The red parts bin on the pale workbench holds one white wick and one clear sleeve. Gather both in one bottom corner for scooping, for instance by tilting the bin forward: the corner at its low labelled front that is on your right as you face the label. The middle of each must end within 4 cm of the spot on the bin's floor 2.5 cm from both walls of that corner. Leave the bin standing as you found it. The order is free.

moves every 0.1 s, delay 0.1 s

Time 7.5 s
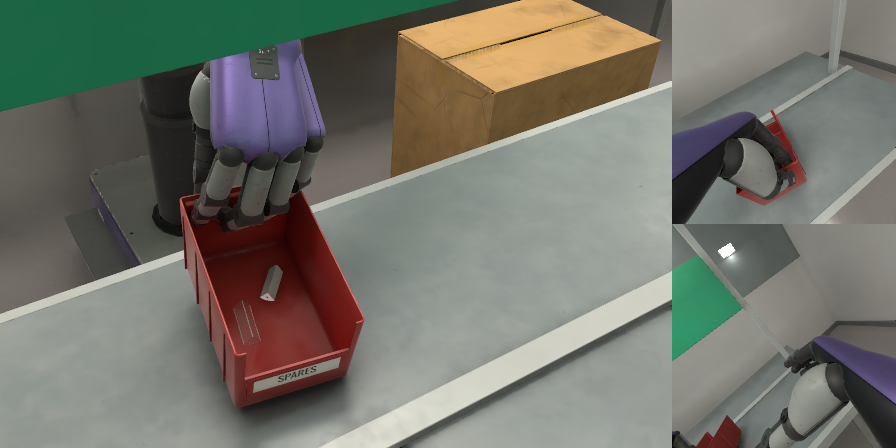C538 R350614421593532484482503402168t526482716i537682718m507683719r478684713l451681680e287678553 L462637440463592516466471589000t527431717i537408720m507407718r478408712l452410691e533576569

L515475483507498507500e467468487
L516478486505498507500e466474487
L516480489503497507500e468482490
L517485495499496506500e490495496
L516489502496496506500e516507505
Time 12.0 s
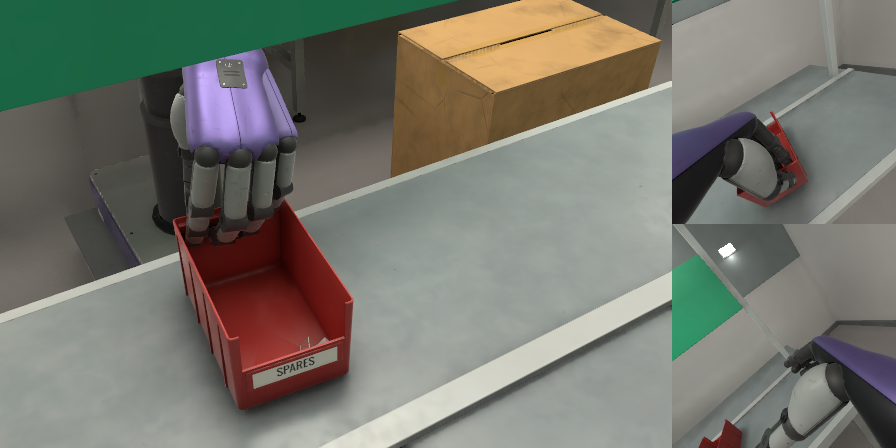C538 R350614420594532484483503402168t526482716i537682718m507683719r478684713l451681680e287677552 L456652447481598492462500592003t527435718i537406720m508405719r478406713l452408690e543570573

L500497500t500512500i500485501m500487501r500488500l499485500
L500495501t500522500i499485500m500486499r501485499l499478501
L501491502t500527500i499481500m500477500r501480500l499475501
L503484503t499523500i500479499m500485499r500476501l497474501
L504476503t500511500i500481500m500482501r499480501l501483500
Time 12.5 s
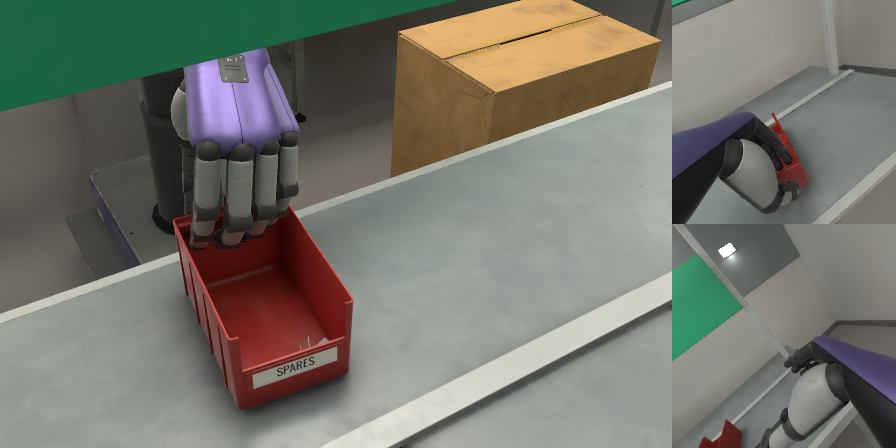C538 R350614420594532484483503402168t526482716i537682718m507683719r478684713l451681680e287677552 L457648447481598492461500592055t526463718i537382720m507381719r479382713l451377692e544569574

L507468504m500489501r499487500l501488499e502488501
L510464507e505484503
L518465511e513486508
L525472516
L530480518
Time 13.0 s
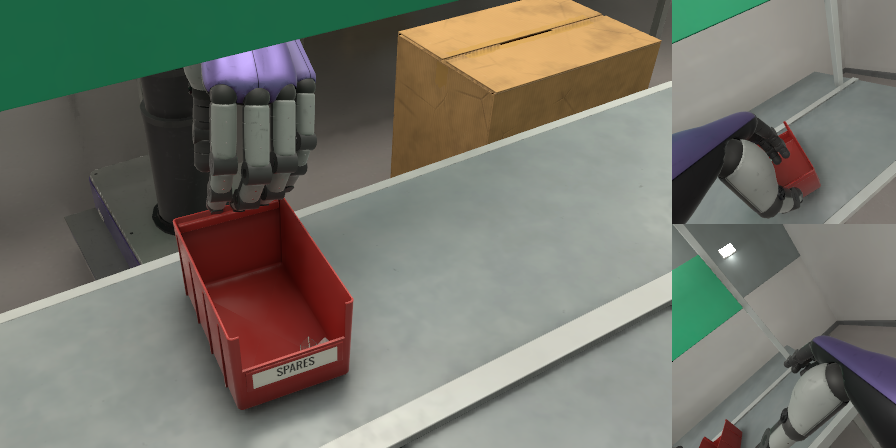C538 R350614420594532485483503402168t526482716i537682718m507683719r478684713l451681680e287677553 L465631451481598491461501592070t527466718i537370720m507370720r478369713l452365691e552559579

L531486519
L524492515e517500512
L515496510e508500506
L506498505e501505500
hold
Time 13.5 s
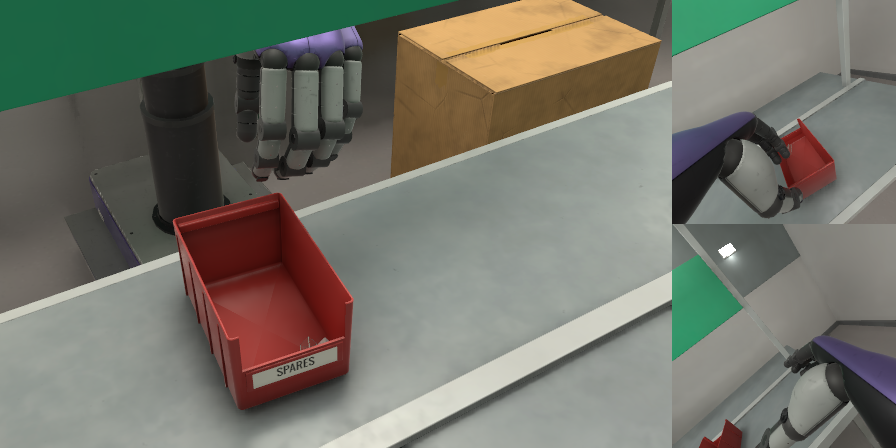C538 R350613421594532484483503402168t526482716i537682718m507683719r478684713l451681680e287677552 L475627458480598491462501592070t527466718i537370720m507370720r478369713l452365691e562557586

hold
hold
hold
hold
hold
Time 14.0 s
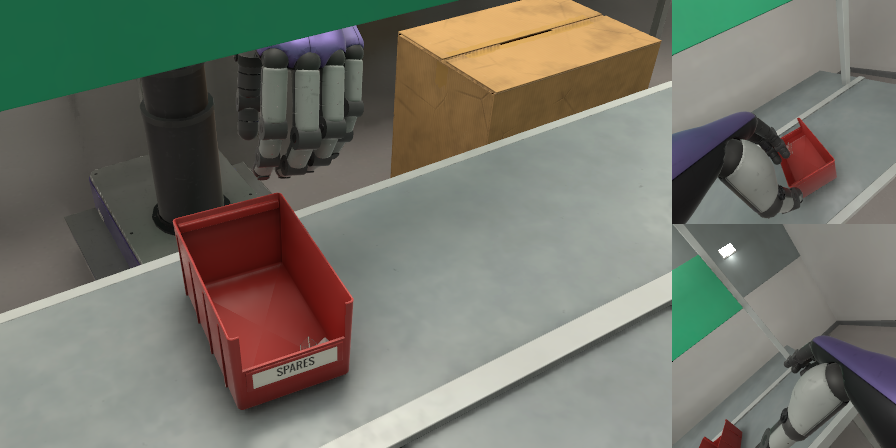C538 R350613420594532484482503402168t526482716i537682718m507683719r478684713l451681680e287678552 L476627458481598492462500592070t527466718i537370720m507370720r478369713l452365691e562557586

hold
hold
hold
hold
hold
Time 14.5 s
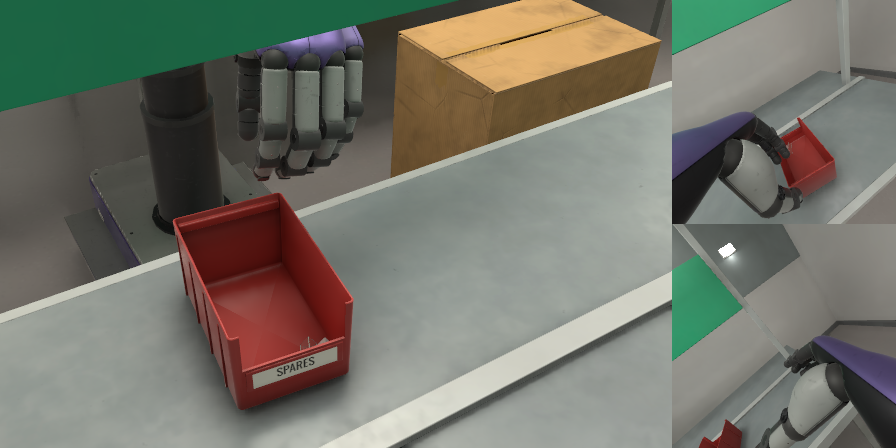C538 R350614420594532484483503402168t526482716i537682718m507683719r478684713l451681680e287678552 L476627458481598492462500592070t527466718i537370720m507370720r478369713l452365691e562557586

hold
hold
hold
hold
hold
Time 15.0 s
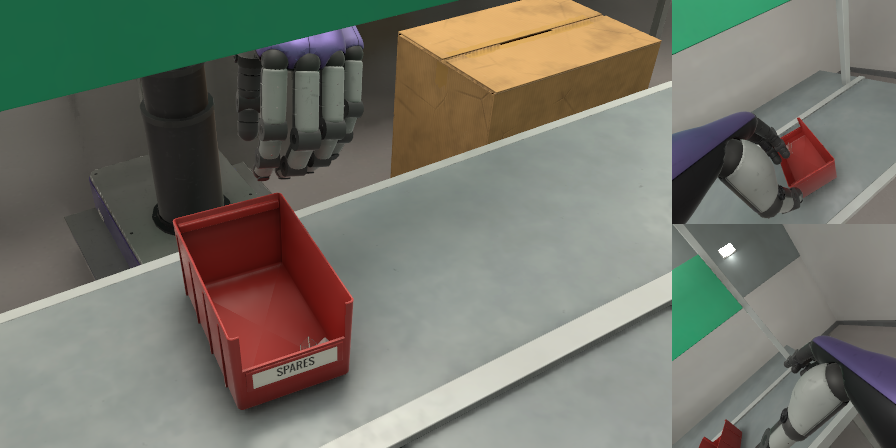C538 R350614420594532484483503402168t526482716i537682718m507683719r478684713l451681680e287678552 L476627458481598492462500592070t527466718i537370720m507370720r478369713l452365691e562557586

hold
hold
hold
hold
hold
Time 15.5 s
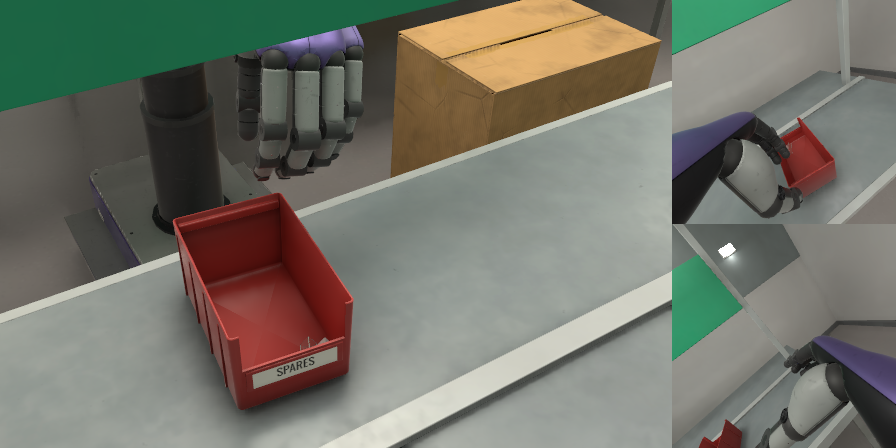C538 R350614420594532484483503402168t526481716i537682718m507683719r478684713l451681680e287678552 L476627458481598492462500592070t527466718i537370720m507370720r478369713l452365691e562557586

done
